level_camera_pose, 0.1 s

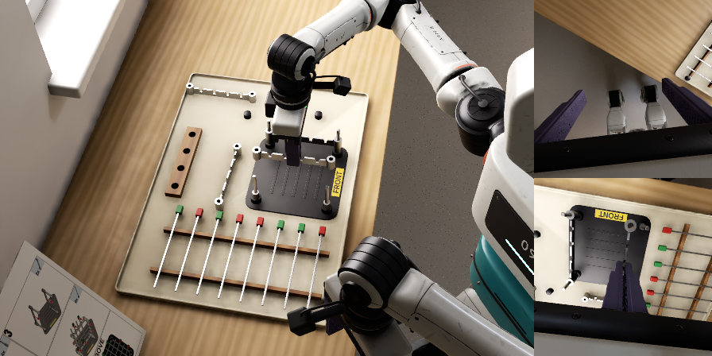R 6 1139 894, 1 100 0, -19 1 -98, 3. L 86 997 420, 0 100 0, -44 0 90, 128. Camera 1260, -3 80 60, 100 4 0
R501785474501600500481501402003 L522749355500600500456500590128

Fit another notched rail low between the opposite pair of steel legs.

R500785467500600500480500402000
